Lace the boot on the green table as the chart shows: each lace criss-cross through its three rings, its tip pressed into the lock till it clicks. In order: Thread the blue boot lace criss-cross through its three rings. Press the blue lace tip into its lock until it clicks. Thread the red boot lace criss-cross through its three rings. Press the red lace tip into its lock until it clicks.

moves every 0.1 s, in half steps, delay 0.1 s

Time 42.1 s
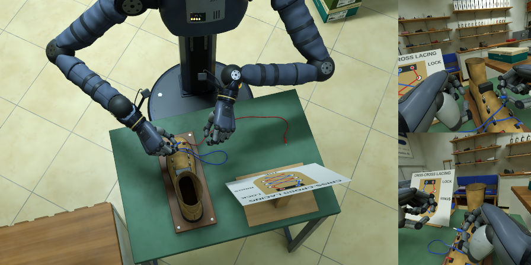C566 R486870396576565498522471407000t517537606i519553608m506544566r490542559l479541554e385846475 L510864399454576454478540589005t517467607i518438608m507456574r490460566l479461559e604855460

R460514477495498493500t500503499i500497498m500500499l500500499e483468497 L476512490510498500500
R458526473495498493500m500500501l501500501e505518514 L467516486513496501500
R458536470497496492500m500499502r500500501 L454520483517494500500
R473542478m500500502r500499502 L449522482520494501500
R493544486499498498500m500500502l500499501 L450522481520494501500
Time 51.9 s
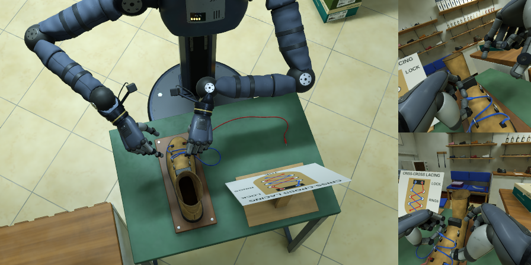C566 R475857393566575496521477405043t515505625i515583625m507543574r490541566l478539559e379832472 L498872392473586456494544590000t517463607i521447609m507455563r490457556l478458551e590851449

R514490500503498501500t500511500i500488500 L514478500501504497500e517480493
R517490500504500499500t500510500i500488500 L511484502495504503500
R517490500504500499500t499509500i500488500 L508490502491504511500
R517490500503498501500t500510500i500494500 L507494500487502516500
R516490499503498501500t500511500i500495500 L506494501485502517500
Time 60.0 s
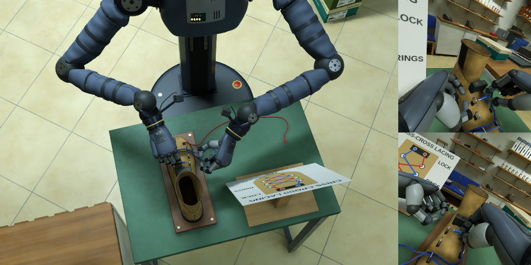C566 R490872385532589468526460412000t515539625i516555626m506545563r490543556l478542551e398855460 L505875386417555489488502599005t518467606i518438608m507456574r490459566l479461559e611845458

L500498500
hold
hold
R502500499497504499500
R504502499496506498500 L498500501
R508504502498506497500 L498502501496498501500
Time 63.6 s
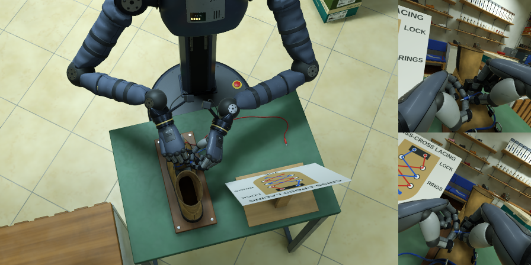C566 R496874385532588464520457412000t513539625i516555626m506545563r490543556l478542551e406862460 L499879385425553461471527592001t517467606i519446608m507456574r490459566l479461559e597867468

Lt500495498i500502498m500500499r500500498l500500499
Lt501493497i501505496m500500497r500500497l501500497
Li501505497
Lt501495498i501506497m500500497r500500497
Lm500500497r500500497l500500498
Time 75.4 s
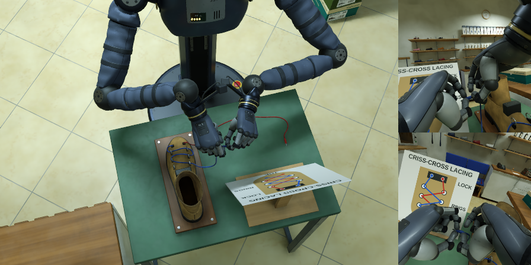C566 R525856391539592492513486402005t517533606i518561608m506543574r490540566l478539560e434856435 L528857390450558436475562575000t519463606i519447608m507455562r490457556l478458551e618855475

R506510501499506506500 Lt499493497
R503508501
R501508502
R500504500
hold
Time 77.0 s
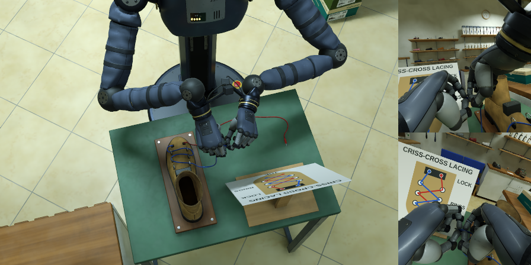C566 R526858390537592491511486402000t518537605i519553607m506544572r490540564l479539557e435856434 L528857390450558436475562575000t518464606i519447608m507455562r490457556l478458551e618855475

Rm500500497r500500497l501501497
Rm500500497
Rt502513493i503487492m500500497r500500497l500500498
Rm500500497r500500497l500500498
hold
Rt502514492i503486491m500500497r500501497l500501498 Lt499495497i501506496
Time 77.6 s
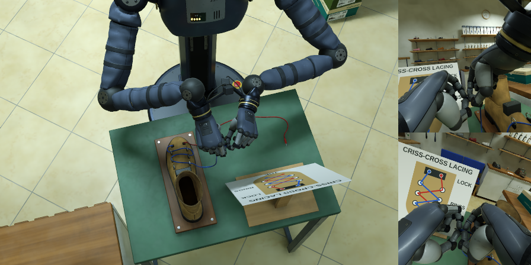C566 R526858390537592491511486402000t518537606i519553608m507544567r490540559l479540553e435856434 L528857390450558436475562575000t518464606i519447608m507455562r490457556l478458551e618855475

Lt500498499i501502499
Rt502515491i503485490m500500497 Lt500501500i500499500
Rm500501498r500501499l500501499 Lt500502500i500498500
Lt500504500i499496500
Rm500501499r499501499l500501499 Lt500505501i499495500
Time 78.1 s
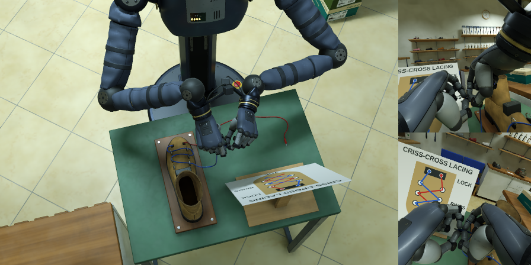C566 R526858391537593491511486402000t518537606i519553608m507545563r490541557l478541551e435856434 L528857390450558436475562575000t518466606i519445608m507455562r490457556l478458551e618855475

Lt500505501i499493500m500501505r500500503l501502502
Lt500501500m500502507r500501504l500501503
Lt500499500m499501509r500502507l501502506
L503496505r500501504l500501504
R500498500499498503500 L506492508m500500505r500500504
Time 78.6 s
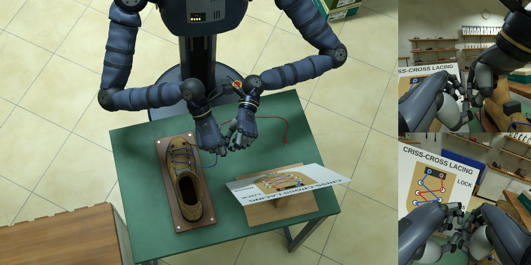C566 R526858391537592491511486402000t518537606i519553608m507545563r490542556l478542551e435856434 L528857390450558436475562575006t518468607i518438608m506457570r490459562l479460555e618855475

R497498499495496506500 L512488514m500500502r500500502l500500502
R492498498492492510500 L515484519m500500502r500500502
R486494497489486515500 L517486518r500500502l500500502
R482494495485482520500 L513492513503502501500
R481494496481480522500 L511500505r500501501
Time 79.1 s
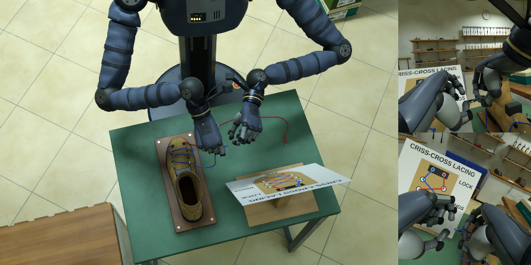C566 R523857390527595486523480405000t518537606i519553608m507545563r490542556l478542551e432853433 L532854394449558436475561575006t518468607i518438608m506457574r490459565l478460559e623852478

R479494497481478522500 L509506499503502501500
R479494497482478524500 L509510496503502501500l501501501
R479494495482480524500e473472492 L508510494503504501500
R481496496481480522500e471472493 L508512494503504501500
R481496496483478521500 L509512496503502501500
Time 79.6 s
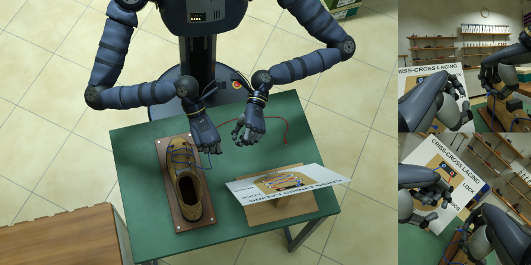C566 R516856388510596473546471416000t518537606i519553608m507545563r490542556l478542551e425846431 L534856393447560439477559578006t518468607i518438608m506457574r490460566l479461560e625851480

R479496497483478521500 L509512496503502501500
R479494497482480524500 L507510495503504501500
R479496497482480524500 L505512494503504501500
R479496495481478522500 L504514492503502501500
R480500492481478522500 L498518487503502501500
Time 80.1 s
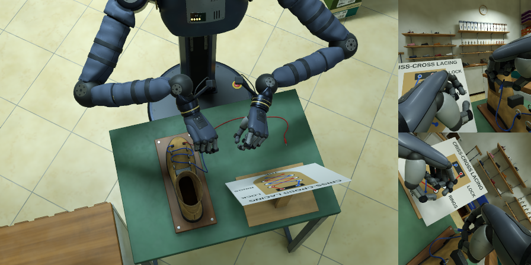C566 R510855387496590457568471433000t517537606i519553608m507545563r490542556l478542551e418841431 L536860392446561442479557580006t518468607i518438608m506457574r490460566l479461560e626850481

R480504492481480522500 L493522483
R480506489483480521500 L489526481503502501500e488506486
R483508485484480523500 L488526479503502501500
R482508484482480524500 L489526476503502501500
R482510484481478522500 L487526477
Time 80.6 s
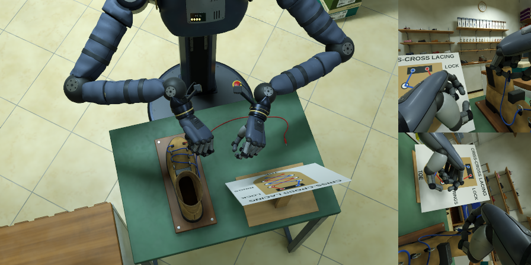C566 R505856383487580442585479452000t517537606i519553608m507545563r490542556l478542551e412836433 L533867386444562445480555581006t518468607i518438608m506457574r490460566l479461560e623853478

R482510484481478522500 L487526477502502499500
R480510485481480522500 L487526477502502499500
R480510485481480522500 L488526479503502501500
R479510483483480521500 L488528479
R483512485485480520500 L487526477501502502500
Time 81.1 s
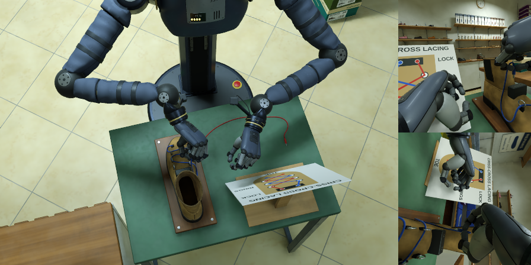C566 R499858377484565426596492472000t517537606i519553608m507545563r490542556l478542551e405833435 L530874380443563447482553583006t518468607i518438608m506457574r490460566l479461560e617856474

R485512486487484516500 L487526477503502501500e483504485
R490516490491490511500 L488524479503502501500e484502484
R497518492495494506500 L489522481
R501516494 L493518486500502500500
R501510497 L496512491
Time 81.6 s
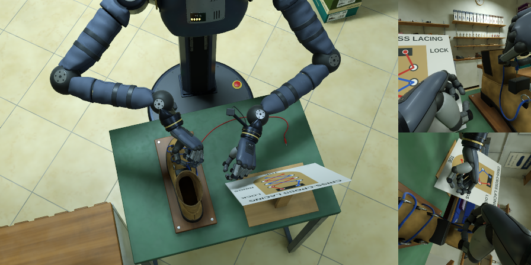C566 R497862374485558420598499482000t517537606i519553608m507545563r490542556l478542551e403832437 L527880375442563449483552584006t518468607i518438608m506457574r490460566l479461560e613858471

hold
hold
R500500500
L500500500
hold
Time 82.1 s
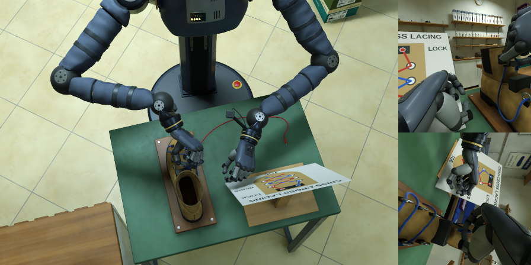C566 R497863374485558420598499481000t517537606i519553608m507545563r490542556l478542551e403833437 L527881374442563449483552584006t518468607i518438608m506457574r490460566l479461560e612859471

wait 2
R501502502
R501504502
R500506500501500497500
R500508500499500496500
R500510500
R500508500
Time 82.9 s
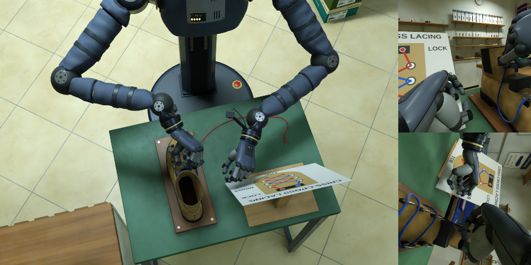C566 R497864374487558420598497481000t517537606i519553608m507545563r490542556l478542551e403834438 L527881374442563449483552584006t518468607i518438608m506457574r490460566l479461560e612859471

R501506502
R501506502
hold
hold
hold
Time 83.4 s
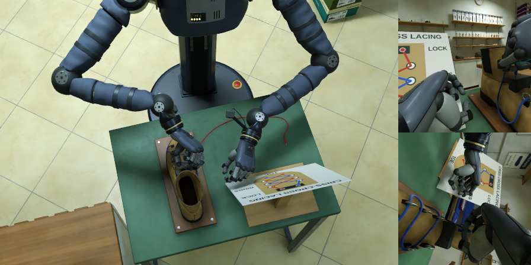C566 R498865374487558420598497481000t517537606i519553608m507545563r490542556l478542551e403835438 L527881374442563449483552584006t518468607i518438608m506457574r490460566l479461560e612859471

R498504501t503518489i504483487r500501500
Rt504521486i505480484
R498506501t504522485
R498508501i505479483
R498512501
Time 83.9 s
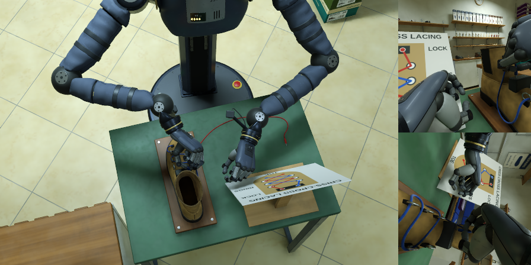C566 R497866374487558420598497482000t516538606i519553608m507545563r490543556l478542551e403835438 L527881374442563449483552584006t518468607i518438608m506457574r490460566l479461560e612859471

R498514501e500498500
R498514501
R497514499
hold
R498514501
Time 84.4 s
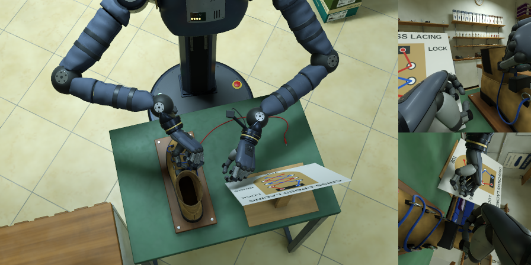C566 R497867375487558419598497482000t516538606i519553608m507545563r490543556l478542551e403834438 L527881375442563449483552584006t518468607i518438608m506457574r490460566l479461560e612859471

R498510501
hold
hold
R498506501
R498502501i505479483
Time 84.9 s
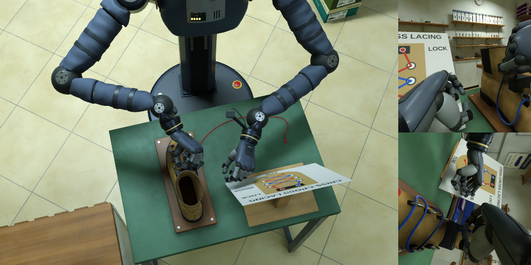C566 R497867375487558419598497482000t516538606i519553608m507545563r490543556l478542551e403835439 L527881375442563449483552584006t518468607i518438608m506457574r490460566l479461560e612859471

Rt504516490i504485488m500500502r500500502l500499501
Rt502504498i501498496m500499504r500499504l501498506
Rt501495500i499507499m500499509r500499506l501498505
Rt501494501i499509500m500499506r500499504l501499507
Rt501493502i499508501
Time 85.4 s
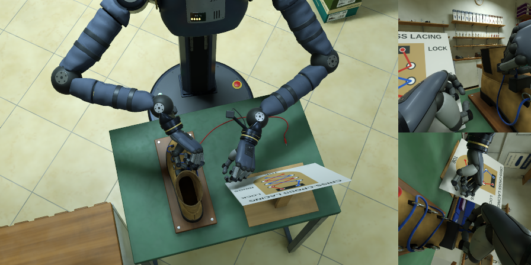C566 R497868375487558420598497481001t517535606i518559607m507544570r490541562l479539557e403835439 L527881374442563449483552584006t518468607i518438608m506457574r490460566l479461560e612859471

Rt501497501i500504501m500500502r500500502l500499502
Ri500501500r500500502l500500501
Ri500499500m499500504r500500502
Rr500500502
Rm500500502
Rr500499501
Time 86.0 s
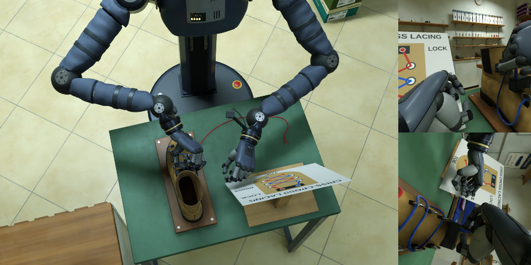C566 R497868375487558420598497481006t518532607i518562608m506543574r490541565l478539559e403835439 L527881374442563449483552584006t518468607i518438608m506457574r490460566l479461560e612858471

Rr500499501
hold
R501496504
R502492511
R504486519
R504480527
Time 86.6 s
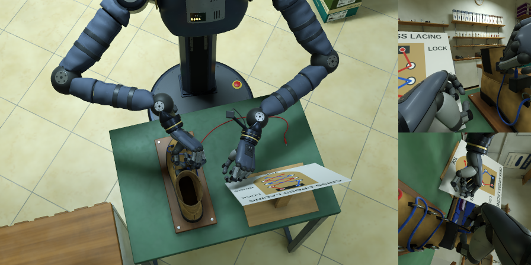C566 R498866377487558420598497482006t518532607i518562608m507543574r490540566l479539559e403835439 L527881374442563449483552584006t518468607i518438608m506457574r490460566l479461560e612858471

R504470531
R504462531
R505454528
R504450527
R504458519
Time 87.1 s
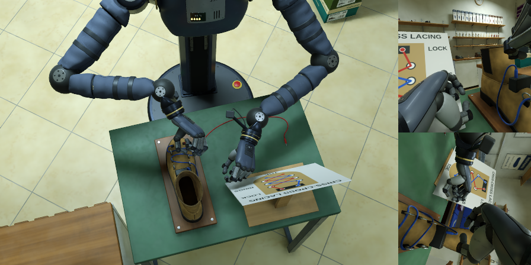C566 R499855385487558420598497482006t518532607i518562608m507543574r490540566l479539559e402831438 L527881374442563449483552584006t518468607i518438608m506457574r490460566l479461560e612859471

R502472513
R502486506
hold
hold
hold
R501498502e503522505
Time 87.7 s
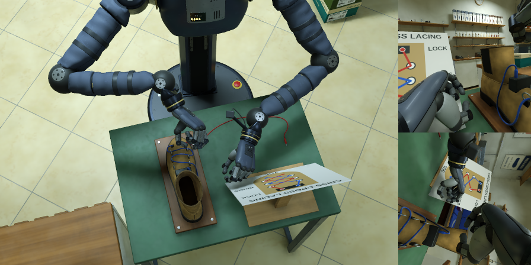C566 R499852386487558420598497481006t518532607i518562608m507543574r490540566l479539559e403830437 L527881374442563449483552584006t518468607i518438608m506457574r490460566l479461560e612859471

Re509548513
Re515564519
Re520568523
Re524570525
Re528570527
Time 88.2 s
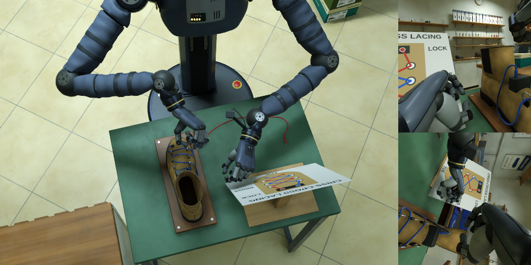C566 R499851387487558420598497482006t518532607i518562608m507543574r490540566l479539559e407846442 L527881374442563449483552584006t518468607i518438608m506457574r490460566l479461560e612859471

Re535570530
Re540568531
Re547568533
Re552566534
R500500500e539544525
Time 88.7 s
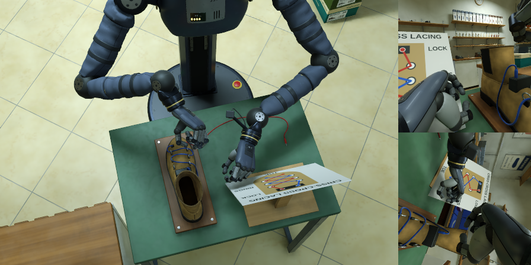C566 R499851387487558420598497482006t518532607i518562608m507543574r490540566l479539559e419864450 L527881374442563449483552584006t518468607i518438608m506457574r490460566l479461560e612858471

hold
hold
R497500499503504493500 L503502505503494501500i500499500
R496500501507508488500 L512504511507488503500
R494498502511514480500 L522504519508480504500
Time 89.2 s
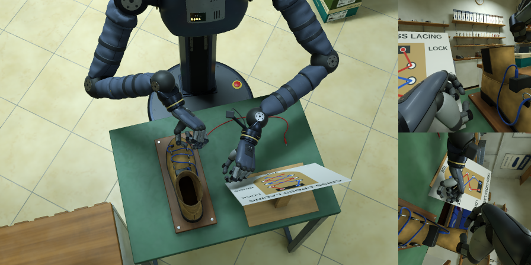C566 R499852386487560421598494479006t518532607i518562608m507543574r490540566l479539559e421867452 L527882375443564449481550584006t518468607i518438608m506457574r490460566l479461560e612859472

R490498500514520474500 L530506526511472505500
R487500499517522469500 L532508529513468505500e500516522
R486498497518524466500 L533510531514466507500e499514520
R486500497518526466500 L535510530513464508500e495518521
R486500497519524468500 L535510530514464507500
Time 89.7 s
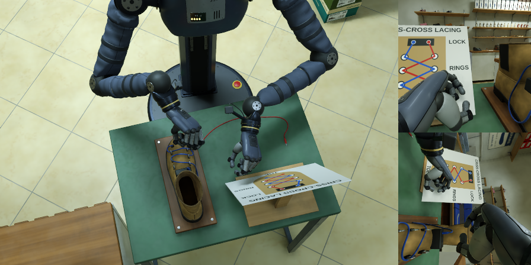C566 R496852387491574433587473459006t518532607i518562608m507543574r490540566l479539559e426872457 L536884382454567442455539580006t518468607i518437608m506457574r490460566l479461560e612863478

R486498500519524468500 L536508531514466507500
R486500500518524466500 L536508531513466505500
R484500498518524466500 L537508533513464505500
R484500498519524468500 L540504533514464507500e488514511
R484500498519526468500 L542502534514464507500e494510509
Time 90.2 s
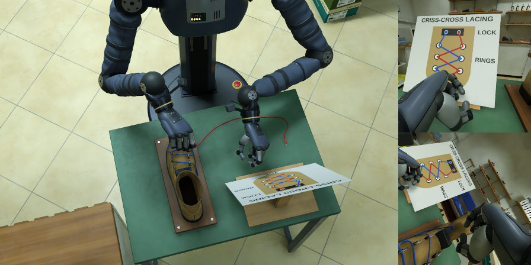C566 R492852387504585448564458435006t518532607i518562608m507543574r490540566l479539559e432878463 L547886391469572438429526565006t518468607i518437608m506457574r490460566l479461560e609868483

R484502498518526466500 L546500536514464507500
R484500498518524466500 L548498538514464507500
R483502500519522468500 L546498539514466507500
R477504499519520468500 L545498537513466505500
R472508498519514468500e501508519 L546500536513464505500e491506504
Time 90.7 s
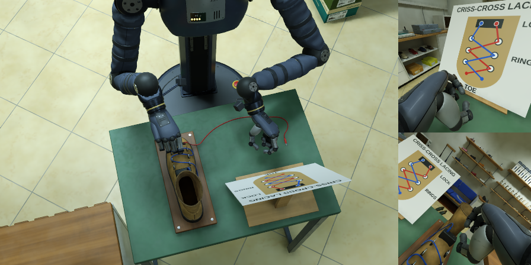C566 R488853387522590461533456417006t518532607i518562608m507543574r490540566l479539559e440882468 L560886401484579441410513541006t518468607i518437608m506457574r490460566l479461560e608871487

R461512500519504470500e465500519 L545500534514464507500e494504502
R450514501519496470500e450496522 L545500534514466507500
R442516501517490469500 L540506533513470505500
R441518502517488469500 L537512530512472504500
R441518502516488470500 L534522525509476503500
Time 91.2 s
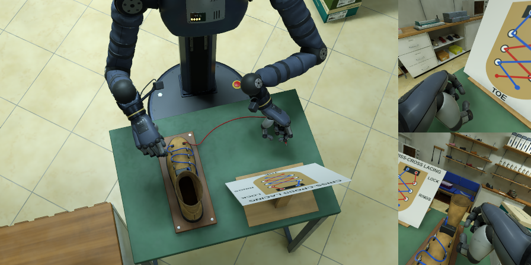C566 R477856388548585477522463410006t518532607i518562608m507543574r490540566l479539559e430881474 L572887411496585448401504513006t518468607i518437608m506457574r490460566l479461560e606873489

R441518499516488470500 L529528521508480504500e486516526
R444518499517488472500 L525530519507484503500e480522531
R450518501515488473500 L522528519507486503500e480520528
R461514500513490479500 L519520514506488501500e487512521
R476508500508494487500 L513514508503492501500e493506512
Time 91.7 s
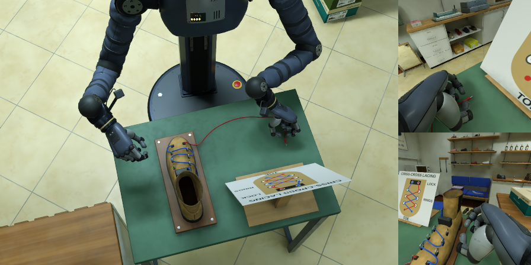C566 R464860389569572494523470407006t518532607i518562608m507543574r490540566l479539559e425881477 L579894416501588453400500498006t518468607i518437608m506457574r490460566l479461560e603877495

R488502501 L505508504
R497500499502500499500
R500500500
hold
hold
L500504500500496500500
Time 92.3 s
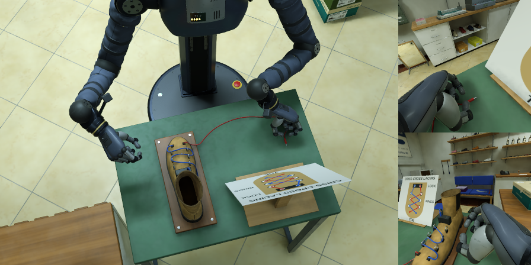C566 R461861389574568499524473407006t518532607i518562608m507543574r490540566l479539559e424880477 L581896417503589455400500494006t518468607i518437608m506457574r490460566l479461560e603877497

L500508500500494500500e482510502
L499514498500492500500e473514506
L499516498500488500500e468514507
L499518498500490500500e470514506
L501516497500494500500e476512507
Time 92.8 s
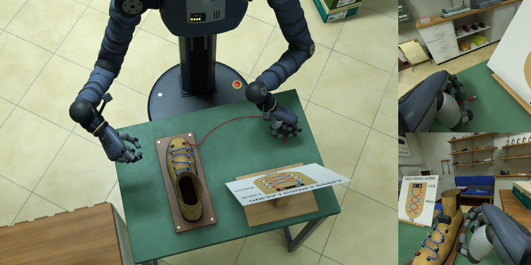C566 R461861389573568499524473407006t518532607i518562608m507543574r490540566l479539559e424880477 L581899417506589455401500487006t518468607i518437608m506457574r490460566l479461560e596881498

L502514496500496500500e480510506
L502510496e483508507
L501508497e486508507
L499504498e485506506
hold
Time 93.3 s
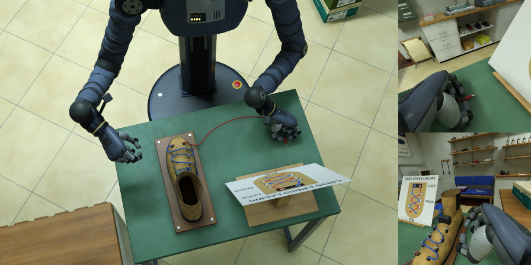C566 R461861389573568499524473407006t518532607i518562608m507543574r490540566l479539559e424880477 L581902416507589455401500484006t518468607i518437608m506457574r490460566l479461560e591883500

hold
Li500501499
Lt499495500i500505500
hold
Li500505500
L502502499i501505500
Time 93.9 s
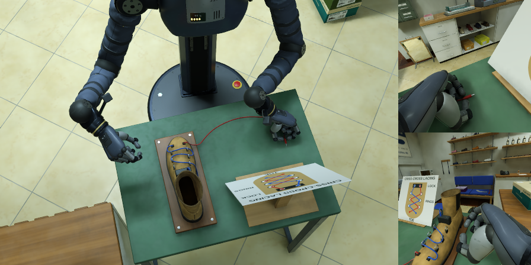C566 R461861389573568499524473407006t518532607i518562608m507543574r490540566l479539559e424880477 L581902416507589455401500484000t518464607i518441608m506457574r490460566l479461560e591883500

Li501505500
Lt500499500i501505500
Lt500498500i500504500
Lt500501499i500501499
Lt500499498i500503497m500500499r500500499l500499499
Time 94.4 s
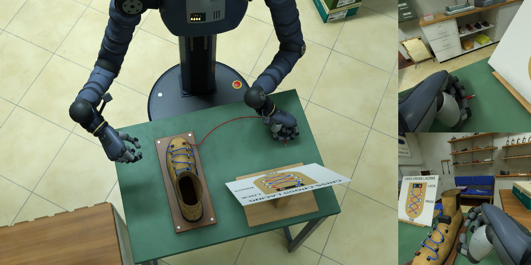C566 R461861389573568499524473407006t518532607i518562608m507543574r490540566l479539559e424880477 L581902416507589455401500484000t518463607i519446609m506457574r490460566l479461560e591883500

Lt501498498m500500497r500500497l500500498
Lt501496498i501504498l501500497
Lt500497499i500503499m500500497r500500497l501500497
Lm500500497r500500497
Lm500500497l500499498
